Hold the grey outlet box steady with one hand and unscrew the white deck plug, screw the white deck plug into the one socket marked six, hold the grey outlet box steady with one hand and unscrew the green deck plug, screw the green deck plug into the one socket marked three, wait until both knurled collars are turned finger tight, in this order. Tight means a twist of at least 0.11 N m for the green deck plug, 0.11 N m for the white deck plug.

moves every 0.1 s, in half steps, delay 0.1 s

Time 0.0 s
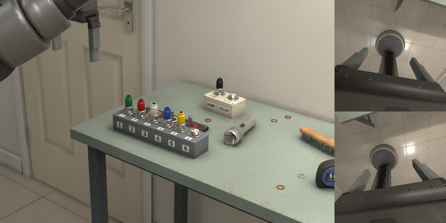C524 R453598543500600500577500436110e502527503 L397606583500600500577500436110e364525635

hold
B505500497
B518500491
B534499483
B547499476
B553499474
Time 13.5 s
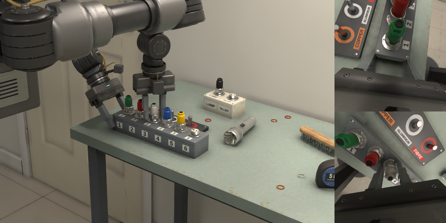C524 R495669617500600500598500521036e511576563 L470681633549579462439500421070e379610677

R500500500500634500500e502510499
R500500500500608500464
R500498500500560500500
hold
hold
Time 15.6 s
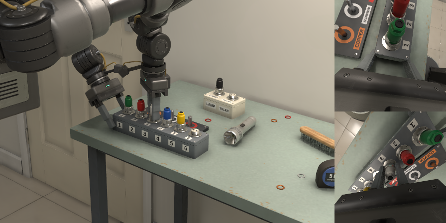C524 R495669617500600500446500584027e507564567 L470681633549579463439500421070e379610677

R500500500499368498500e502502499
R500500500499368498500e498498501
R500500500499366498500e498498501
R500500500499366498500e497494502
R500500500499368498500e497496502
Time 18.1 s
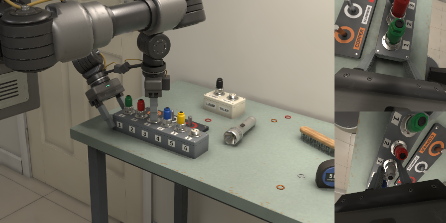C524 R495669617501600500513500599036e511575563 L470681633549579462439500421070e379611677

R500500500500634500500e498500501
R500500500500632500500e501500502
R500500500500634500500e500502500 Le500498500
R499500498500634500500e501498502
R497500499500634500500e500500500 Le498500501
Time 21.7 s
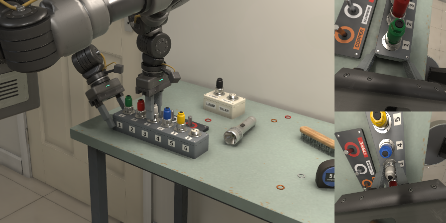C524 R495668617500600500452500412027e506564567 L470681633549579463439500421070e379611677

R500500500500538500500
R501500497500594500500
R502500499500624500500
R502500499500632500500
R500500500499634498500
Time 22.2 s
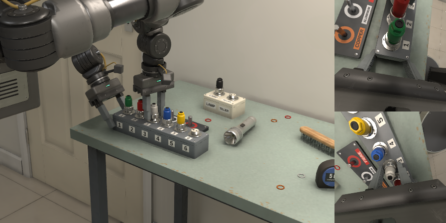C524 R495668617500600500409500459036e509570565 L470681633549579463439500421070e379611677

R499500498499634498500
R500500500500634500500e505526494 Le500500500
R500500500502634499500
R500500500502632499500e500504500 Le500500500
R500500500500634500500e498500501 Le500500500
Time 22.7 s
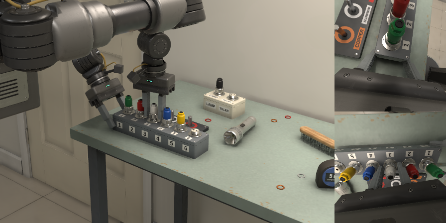C524 R495669617500600500417500555036e511575563 L470681633549579463439500421070e379611677

R500498500500632500500e499492503
R497500499500634500500e501502502
R500500500500634500500e501498502
R500502500500632500500e501502502
R500498500500634500500e500500500
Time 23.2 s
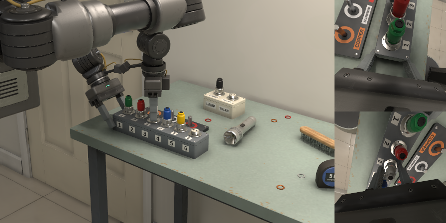C524 R495669617500600500513500599036e511575563 L470681633549579463439500421070e379611677

R499500498500634500500e500498500
R500498500500634500500e500498500 Le500500500
R500500500500632500500e501498502
R500500500500632500500e500502500
R500500500500632500500e500502500
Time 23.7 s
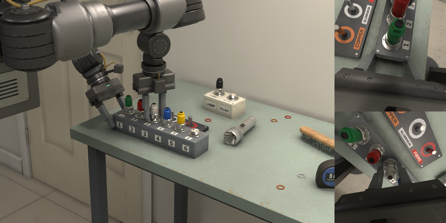C524 R495668617500600500595500532036e511575563 L470681633549579463439500421070e379611677

R500500500500634500500
R500500500500626500464e501512494
R499502498500584500500
R502498499502538499500
R500500500
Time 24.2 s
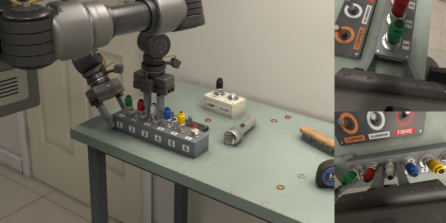C524 R495668617500600500583500444028e511577563 L471681633549579462439500421070e379610677

hold
hold
R500500500500450500500e498480504
R500500500500400500500
R500500500500370500500
R500500500500368500500
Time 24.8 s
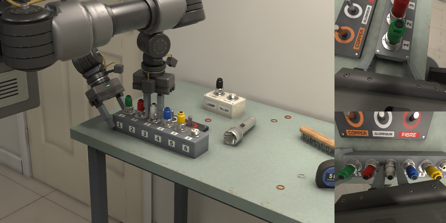C524 R495668617500600500595500470027e511574563 L470681633549579462439500421070e379611677

R500500500500366500500e486468512
R500500500500368500500
R500500500499368498500
R500500500499366498500e484468511
R500500500500366500500e487478509
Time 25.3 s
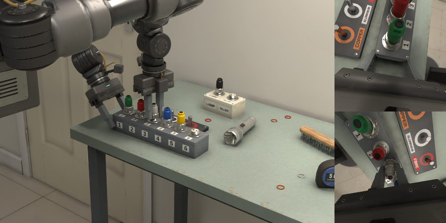C524 R495668617500600500569500572027e508567565 L470681633549579463439500421070e379611677

R500500500500366500500e492488506
R500500500500366500500e498496501
R500500500500368500500e498498501
R500500500500368500500e498498501
R500500500500366500500e500500500
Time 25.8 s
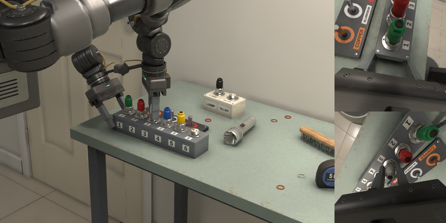C524 R495668617500600500456500590027e507564567 L470681633549579463439500421070e379611677

R500500500500368500500e502502499
R500500500500368500500e500500500
R500500500500368500500e500500500
R500500500499366498500e498498501
R500500500500366500500e498498501
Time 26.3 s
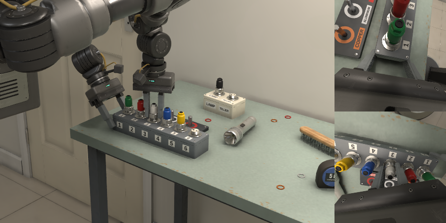C524 R495668617500600500401500511027e507564567 L470681633549579463439500421070e379611677

R500500500500368500500e500500500
R500500500500368500500e502502499
R500500500500366500500e502502499
R500500500500366500500e500500500
R500498500500376500500
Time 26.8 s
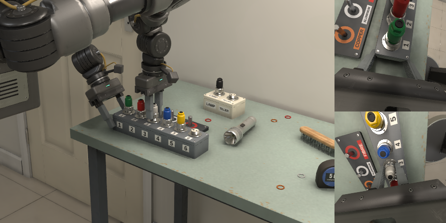C524 R495668617500600500456500410027e507564567 L470681633549579463439500421070e379611677

R500494500500416500500
R499488498500462500500
R499478498
R500470500
R500478500
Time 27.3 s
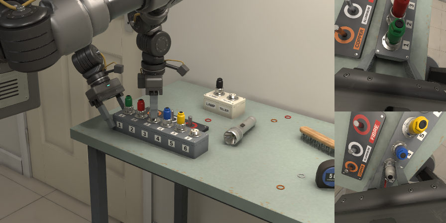C524 R495667617500600500504500400027e506561567 L471681633549579462439500421070e379611677

hold
hold
hold
R500488500
R499472498
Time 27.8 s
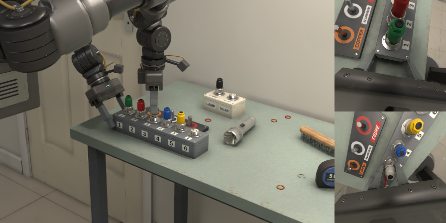C524 R495664617500600500504500400027e506559566 L470681633549579462439500421070e379611677

R502454499
R504446495
R520446486
R534454472
R550472460
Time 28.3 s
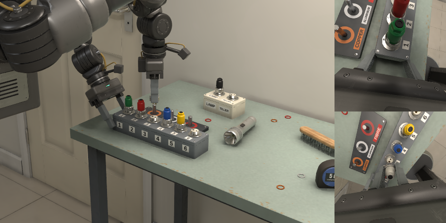C524 R496654616500600500504500400027e506552563 L471681633549579462439500421070e379611677

R559488455
R562500452
R564500451
R564500451
R562500452
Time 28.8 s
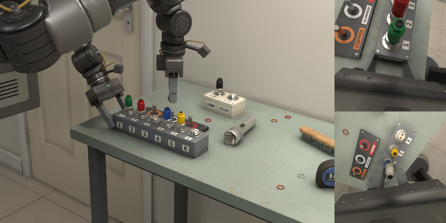C524 R511651604500600500504500400027e516548549 L470681633549579462439500421070e379611677

R557504456
R549510461
R534518472
R519522485
R508516494
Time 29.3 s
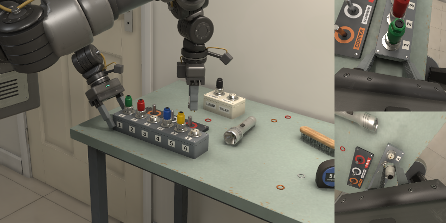C524 R522652595500600500504500400027e520549542 L470681633549579462439500421070e379611677

hold
hold
hold
R497512499
R498526501
R498536501
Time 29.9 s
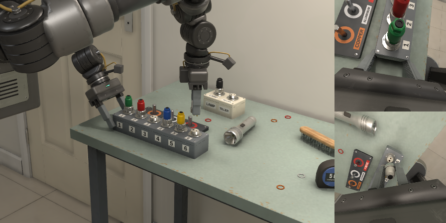C524 R523655595500600500504500400027e521551542 L470681633549579462439500421070e379611677

R500538500
R500534500
R499530498
R500522500
R500516500
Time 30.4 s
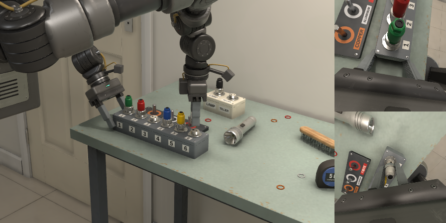C524 R523664595500600500504500400027e522558545 L471681633549579462439500421070e379611677

R500512500
R500512500
R500512500
R500510500
R499510498e505516497
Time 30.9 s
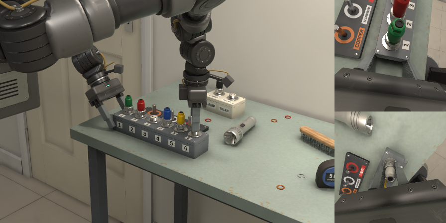C524 R523667595500600500504500400027e522560545 L471681633549579462439500421070e379611677

R499508498e507518493
Re505516497
hold
hold
hold
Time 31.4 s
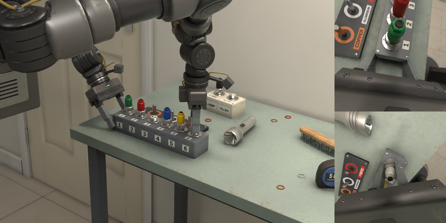C524 R523668595500600500504500400027e523562544 L470681633549579462439500421070e379611677

R498504501500550500500
R498504501500600500500
R500504500500630500500
R500504500500634500500
R499504498500634500500
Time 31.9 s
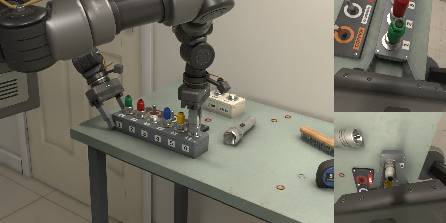C524 R523668595500600500454500411027e524565543 L470681633549579462439500421070e379611677

R500504500500636500500
R500504500500634500500
R500504500502636499500
R500504500502636499500e508524490
R500504500502634499500
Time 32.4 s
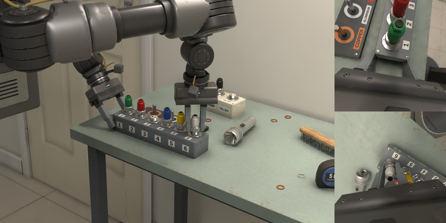C524 R523668595500600500400500503027e526573540 L470681633549579462439500421070e379611677

R500504500500636500500e503512498
R500504500500634500500e502510499
R500504500500634500500e498500501
R500504500500634500500e500502500 Le500498500
R500504500500634500500e501498502
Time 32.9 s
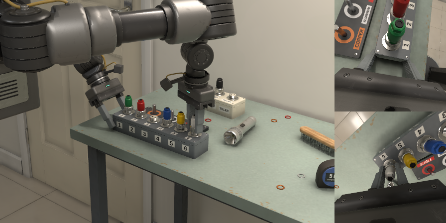C524 R523668595500600500469500595027e527575539 L470681633549579462439500421070e379611677

R500504500500634500500
R500504500500632500500e500500500 Le500500500
R500504500502634499500e501504497
R500504500500636500500e501494502
R500504500500634500500
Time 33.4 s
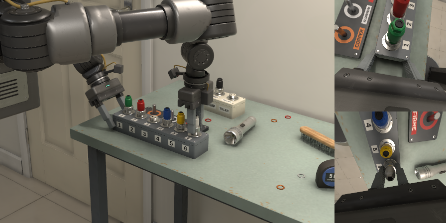C524 R523668595500600500572500570027e527575539 L470681633549579462439500421070e379611677

R500504500500634500500e501500502
R500504500502634499500e501506497
R500504500500634500500e501496502
R500504500500626500515
R499504498500586500509e502504499
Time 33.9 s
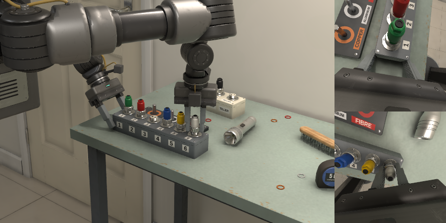C524 R523669595500600500594500466027e526576539 L470681633549579462439500421070e379611677

R499504498500536500500
R500500500500462500500
R498498501500406500500
R498496501500374500500e496472508
R500498500500368500500
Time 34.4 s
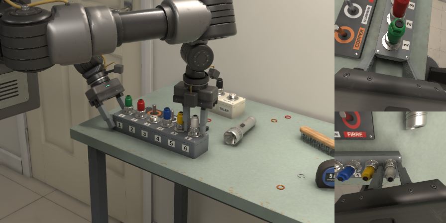C524 R523669595500600500597500478036e526574540 L470681633549579462439500421070e379611677

R502498499500366500500
R502498499500364500500e492466510
R500498500500366500500
R498498501500366500500
R499498498500368500500e496488505
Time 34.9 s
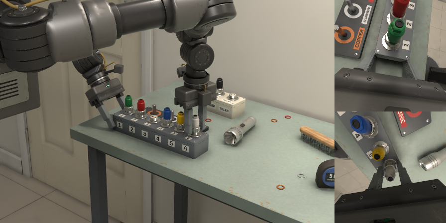C524 R523669595500600500571500571036e525567542 L471681633549579462439500421070e379611677

R502498499500366500500
R502500499500368500500e500498500
R500500500500368500500
R498500501500368500500e500502500
R500498500500366500500e500502500
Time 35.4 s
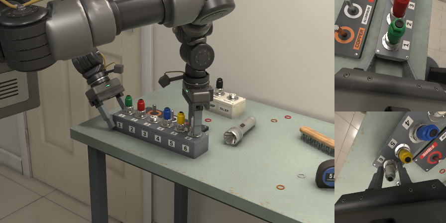C524 R523669594500600500468500595036e524565543 L471681633549579462439500421070e379611677

R500500500500366500500
R500500500500366500500e500500500
R500500500500368500500e500500500
R501502497500368500500e504508495
R500500500500368500500e500500500
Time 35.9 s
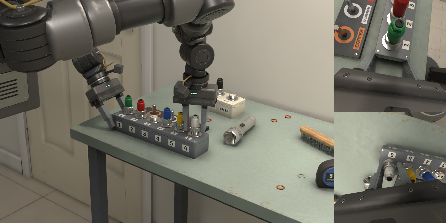C524 R523669595500600500400500501036e524565543 L471681633549579462439500421070e379611677

R500500500500366500500e500500500
R498498501500366500500e500500500
R500498500500374500464
R500500500500416500500
R500500500500462500500
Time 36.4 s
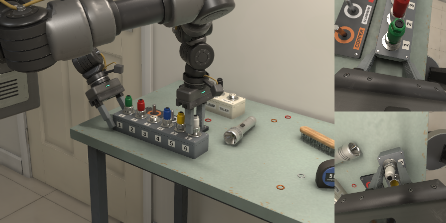C524 R523668595500600500451500413031e524564543 L471681633549579462439500421070e379611677

hold
hold
hold
R500500500500550500500
R500500500500598500500
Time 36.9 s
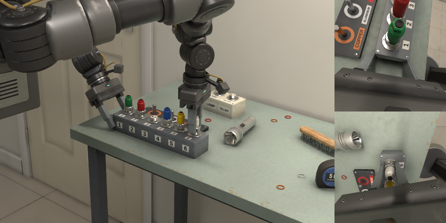C524 R523668595500600500450500413027e524564543 L470681633549579462439500421070e379611677

R500500500500628500500
R500500500500632500500
R500500500500634500500
R500500500500632500500
R500500500500632500500
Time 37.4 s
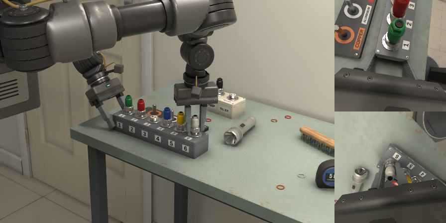C524 R523668595500600500400500494027e526570541 L471681633549579462439500421070e379611677

R499500498500632500500
R500500500502632499500e504512495 Le500500500
R500500500502632499500
R500500500500634500500e498496501
R500500500500632500500
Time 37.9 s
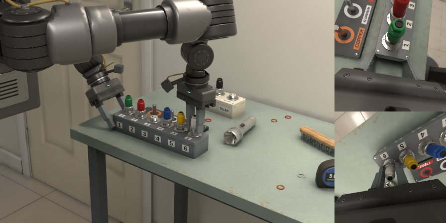C524 R523669595500600500450500587027e527576539 L470681633549579462439500421070e379611677

R498500501500632500500e499496503
R498500501500632500500e500500500 Le499498498
R498500501500632500500e499492503 Le499500498
R498500501502634499500e502502499
R498500501502632499500e502498499
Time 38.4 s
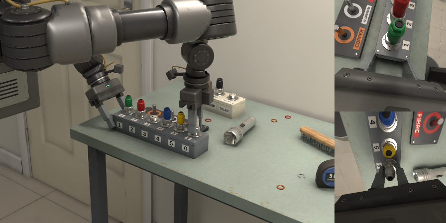C524 R523669595500600500555500583027e526575539 L470681633549579462439500421070e379611677

R498500501502632499500e502502499
R498500501502632499500e502500499
R500500500502634499500e502504496
R501500502502632499500e502500499
R501500502502624499514e502500499
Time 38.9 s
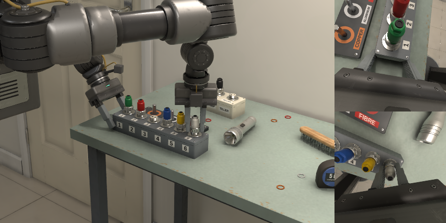C524 R523669594500600500599500487027e526576539 L470681633549579462439500421070e379611677

R501500502502586499509
R499500498500534500500
R499500498500462500500
R499500498500406500500e498478504
R500500500500374500500
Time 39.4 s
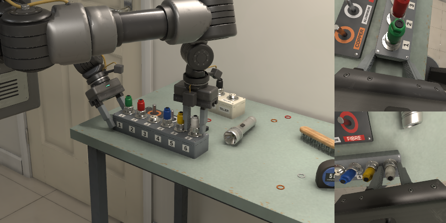C524 R523669595500600500595500468036e526575539 L470681633549579463439500421070e379611677

R500500500500368500500
R500500500500368500500e494472509
R500500500500366500500
R500498500500368500500
R500500500500366500500e490474514
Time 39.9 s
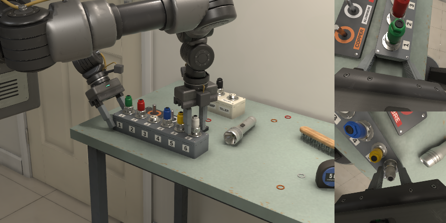C524 R523669595500600500579500562036e525569541 L470681633549579463439500421070e379611677

R502498499500368500500e492480510
R500500500499368498500e496490505
R500500500500368500500e500500500
R500500500500366500500e500500500
R500500500500368500500e500498500
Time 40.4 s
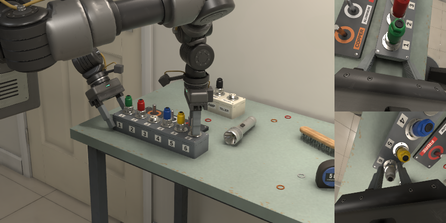C524 R523669595500600500479500598036e524565543 L470681633549579463439500421070e379611677

R500500500500366500500e500500500
R500498500500366500500e500498500
R500500500500366500500e502502496
R500498500500366500500e500500500
R500500500500366500500e500500500
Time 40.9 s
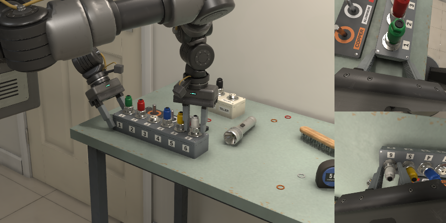C524 R523669595500600500401500512036e524565543 L470681633549579463439500421070e379611677

R500500500500368500500e500500500
R500500500500368500500
R499500498500368500500e500500500
R500498500500376500464
R499500498500416500500
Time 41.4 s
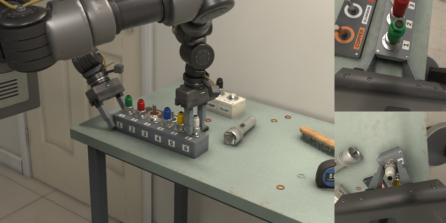C524 R523669595500600500436500423036e524564543 L470681633549579463439500421070e379611677

R502500499500464500500
hold
hold
R500500500500500500500
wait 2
R500500500500550500500
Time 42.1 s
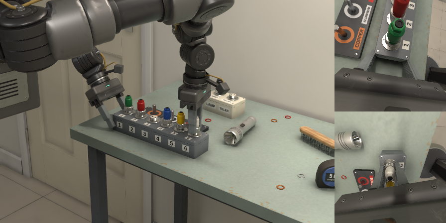C524 R523669595500600500459500409027e523564544 L470681633549579463439500421070e379611677

R500500500500600500500
R500500500500630500500
R500500500500630500500
R500500500500632500500
R500500500500632500500
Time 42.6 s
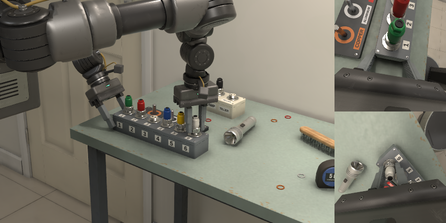C524 R523669595500600500402500482027e525570541 L471681633549579462439500421070e379611677

R500500500500634500500
R500500500500632500500
R500500500502632499500e504520492
R500500500502632499500e504508495
R500500500502632499500e502498499
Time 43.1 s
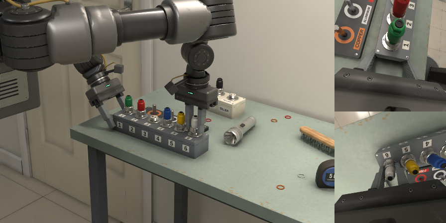C524 R523669595500600500441500581027e526576539 L471681633549579462439500421070e379611677

R500500500500632500500e500498500 Le501498502
R500500500500632500500e500498500 Le501494502
R498500501500634500500e500500500 Le501498502
R498500501502632499500e502500499
R498500501502632499500e502500499
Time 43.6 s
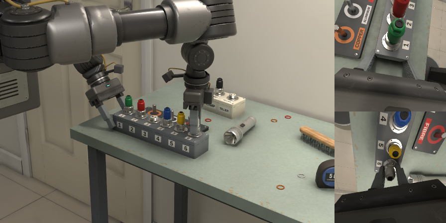C524 R523669595500600500536500593027e526576539 L471681633549579463439500421070e379610677

R498500501502632499500e502500499
R500502500502632499500e502500499
R500502500502632499500e503500498
R500502500502632499500e501502497
R500502500502634499500e501502497
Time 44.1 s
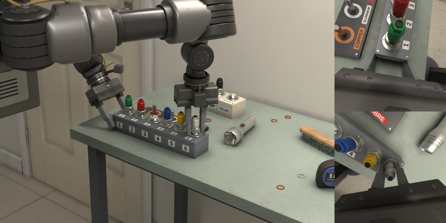C524 R523669595500600500600500509027e526575539 L471681633549579463439500421070e379610677

R500500500500624500515e500500500
R500500500500586500509
R500500500500534500500
R500500500502462499500
R500500500500406500500e497476507
